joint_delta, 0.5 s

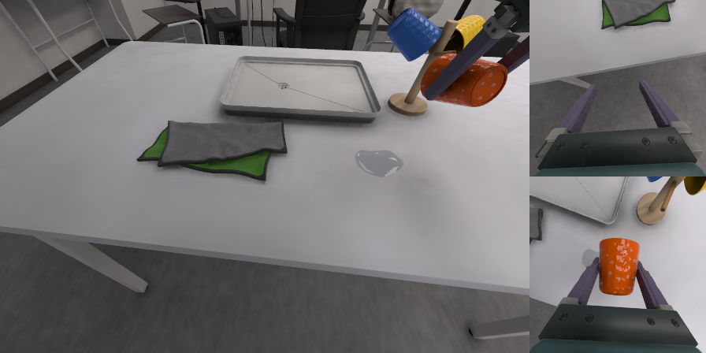R joints -44 54 46 115 -121 80 27, 228 -466 132, 27 -13 -95, -49 -87 -2, 61. L joints 19 43 -31 122 -127 75 -4, 347 115 137, 35 -43 -83, -77 -64 1, 80. Torso joints 567. Camera 161 -48 298, 51 -40 -76, -62 -79 0

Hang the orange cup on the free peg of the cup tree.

R602606416338503528671495 L500500500500500500500500
